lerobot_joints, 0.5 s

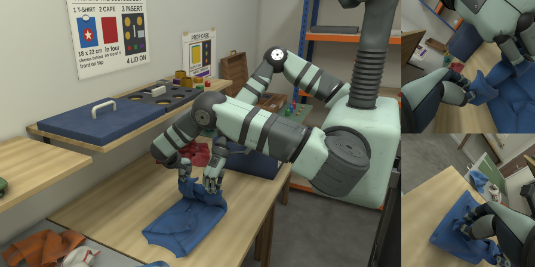R joints 122 3 36 104 3 -11 -67, 433 38 111, -3 -10 -99, 15 98 -10, 3, tips 13 35 103, 18 49 105, 4 50 104, -11 47 103. L joints 111 3 7 71 -41 -28 -60, 560 38 112, 0 -10 -99, -11 99 -10, 2, tips 13 -35 103, 17 -50 105, 4 -50 104, -11 -47 103. Torso joints 750. Base. Camera 38 841 693, 45 -80 -39, -87 -49 0
{"right_j1.pos": 121.6, "right_j2.pos": 3.2, "right_j3.pos": 36.0, "right_j4.pos": 103.8, "right_j5.pos": 3.3, "right_j6.pos": -10.7, "right_j7.pos": -67.2, "right_grip.pos": 3, "right_thumb_x.pos": 13.4, "right_thumb_y.pos": 34.6, "right_thumb_z.pos": 102.6, "right_index_x.pos": 17.7, "right_index_y.pos": 49.2, "right_index_z.pos": 104.5, "right_middle_x.pos": 3.7, "right_middle_y.pos": 50.4, "right_middle_z.pos": 104.2, "right_ring_x.pos": -10.7, "right_ring_y.pos": 47.1, "right_ring_z.pos": 102.7, "left_j1.pos": 111.2, "left_j2.pos": 2.7, "left_j3.pos": 6.8, "left_j4.pos": 70.7, "left_j5.pos": -41.1, "left_j6.pos": -28.5, "left_j7.pos": -60.1, "left_grip.pos": 3, "left_thumb_x.pos": 13.0, "left_thumb_y.pos": -35.0, "left_thumb_z.pos": 102.5, "left_index_x.pos": 17.4, "left_index_y.pos": -49.7, "left_index_z.pos": 104.7, "left_middle_x.pos": 3.7, "left_middle_y.pos": -50.4, "left_middle_z.pos": 104.0, "left_ring_x.pos": -10.6, "left_ring_y.pos": -47.2, "left_ring_z.pos": 102.5, "t1.pos": 750.3, "forward.pos": 0.0, "left.pos": 0.0, "turn_left.pos": 0.0}

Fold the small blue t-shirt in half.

{"right_j1.pos": 118.3, "right_j2.pos": -6.9, "right_j3.pos": 40.2, "right_j4.pos": 93.1, "right_j5.pos": 7.1, "right_j6.pos": -13.9, "right_j7.pos": -61.2, "right_grip.pos": 0, "right_thumb_x.pos": 14.3, "right_thumb_y.pos": 45.4, "right_thumb_z.pos": 98.3, "right_index_x.pos": 17.4, "right_index_y.pos": 41.5, "right_index_z.pos": 101.5, "right_middle_x.pos": 3.7, "right_middle_y.pos": 47.9, "right_middle_z.pos": 103.2, "right_ring_x.pos": -10.7, "right_ring_y.pos": 46.6, "right_ring_z.pos": 102.5, "left_j1.pos": 108.9, "left_j2.pos": 10.2, "left_j3.pos": 4.2, "left_j4.pos": 68.7, "left_j5.pos": -46.0, "left_j6.pos": -31.9, "left_j7.pos": -64.1, "left_grip.pos": 0, "left_thumb_x.pos": 14.0, "left_thumb_y.pos": -45.6, "left_thumb_z.pos": 98.3, "left_index_x.pos": 17.0, "left_index_y.pos": -41.6, "left_index_z.pos": 101.7, "left_middle_x.pos": 3.8, "left_middle_y.pos": -47.8, "left_middle_z.pos": 103.0, "left_ring_x.pos": -10.6, "left_ring_y.pos": -46.5, "left_ring_z.pos": 102.3, "t1.pos": 750.7, "forward.pos": -0.2, "left.pos": 0.0, "turn_left.pos": 0.0}
